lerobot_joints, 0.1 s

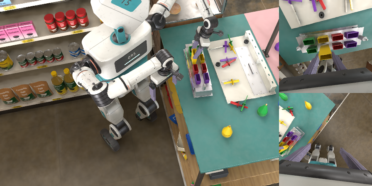R joints 122 10 -89 90 -59 96 -98, 373 14 367, 0 0 -100, 0 -100 0, 128. L joints 41 116 -57 129 112 -73 -111, 214 405 157, -14 -22 -97, 83 -56 0, 51. Torso joints 375. Base. Camera 964 -540 1728, -42 29 -86, 64 76 -6
{"right_j1.pos": 121.6, "right_j2.pos": 10.4, "right_j3.pos": -88.9, "right_j4.pos": 89.9, "right_j5.pos": -58.8, "right_j6.pos": 96.4, "right_j7.pos": -98.4, "right_grip.pos": 100, "left_j1.pos": 41.1, "left_j2.pos": 115.8, "left_j3.pos": -57.4, "left_j4.pos": 129.2, "left_j5.pos": 112.4, "left_j6.pos": -72.7, "left_j7.pos": -111.5, "left_grip.pos": 40, "t1.pos": 375.2, "forward.pos": 0.0, "left.pos": 0.0, "turn_left.pos": 0.0}

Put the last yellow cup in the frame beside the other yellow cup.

{"right_j1.pos": 121.6, "right_j2.pos": 10.4, "right_j3.pos": -88.9, "right_j4.pos": 89.9, "right_j5.pos": -58.8, "right_j6.pos": 96.4, "right_j7.pos": -98.4, "right_grip.pos": 100, "left_j1.pos": 40.6, "left_j2.pos": 115.5, "left_j3.pos": -58.6, "left_j4.pos": 129.4, "left_j5.pos": 111.3, "left_j6.pos": -71.3, "left_j7.pos": -111.4, "left_grip.pos": 37, "t1.pos": 375.2, "forward.pos": 0.0, "left.pos": 0.0, "turn_left.pos": 0.0}
